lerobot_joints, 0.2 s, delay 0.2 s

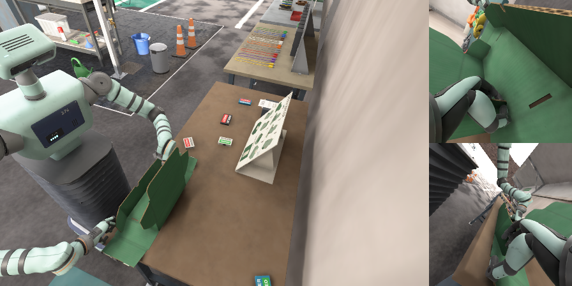R joints 40 60 -42 95 137 -64 -61, 455 -172 826, 5 35 -93, -3 94 35, 26, tips 13 13 91, 13 65 91, 5 37 62. L joints 43 36 -35 97 73 -79 -3, 530 120 800, 18 15 -97, -40 91 7, 0, tips 14 -26 90, 17 -39 89, 5 -37 54. Torso joints 219. Base. Camera 943 -302 1695, -31 62 -72, 88 48 4
{"right_j1.pos": 39.7, "right_j2.pos": 59.6, "right_j3.pos": -42.3, "right_j4.pos": 95.0, "right_j5.pos": 137.2, "right_j6.pos": -64.1, "right_j7.pos": -61.0, "right_grip.pos": 32, "right_thumb_x.pos": 12.8, "right_thumb_y.pos": 12.9, "right_thumb_z.pos": 91.0, "right_index_x.pos": 13.2, "right_index_y.pos": 65.2, "right_index_z.pos": 91.4, "right_middle_x.pos": 5.4, "right_middle_y.pos": 37.0, "right_middle_z.pos": 62.0, "left_j1.pos": 43.0, "left_j2.pos": 35.9, "left_j3.pos": -35.0, "left_j4.pos": 96.8, "left_j5.pos": 72.8, "left_j6.pos": -79.0, "left_j7.pos": -3.0, "left_grip.pos": 0, "left_thumb_x.pos": 14.2, "left_thumb_y.pos": -26.2, "left_thumb_z.pos": 89.7, "left_index_x.pos": 17.0, "left_index_y.pos": -38.5, "left_index_z.pos": 88.6, "left_middle_x.pos": 5.4, "left_middle_y.pos": -37.4, "left_middle_z.pos": 53.7, "t1.pos": 218.7, "forward.pos": 0.0, "left.pos": 0.0, "turn_left.pos": 0.0}

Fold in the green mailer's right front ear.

{"right_j1.pos": 47.2, "right_j2.pos": 54.1, "right_j3.pos": -45.0, "right_j4.pos": 90.5, "right_j5.pos": 134.2, "right_j6.pos": -64.1, "right_j7.pos": -55.8, "right_grip.pos": 32, "right_thumb_x.pos": 12.8, "right_thumb_y.pos": 12.9, "right_thumb_z.pos": 91.0, "right_index_x.pos": 12.8, "right_index_y.pos": 65.8, "right_index_z.pos": 92.0, "right_middle_x.pos": 5.4, "right_middle_y.pos": 36.0, "right_middle_z.pos": 63.1, "left_j1.pos": 42.4, "left_j2.pos": 35.2, "left_j3.pos": -35.3, "left_j4.pos": 95.3, "left_j5.pos": 71.9, "left_j6.pos": -77.4, "left_j7.pos": -4.9, "left_grip.pos": 0, "left_thumb_x.pos": 17.2, "left_thumb_y.pos": -43.4, "left_thumb_z.pos": 80.5, "left_index_x.pos": 20.3, "left_index_y.pos": -23.7, "left_index_z.pos": 77.4, "left_middle_x.pos": 5.5, "left_middle_y.pos": -37.2, "left_middle_z.pos": 53.1, "t1.pos": 217.9, "forward.pos": 0.2, "left.pos": -0.2, "turn_left.pos": 0.0}
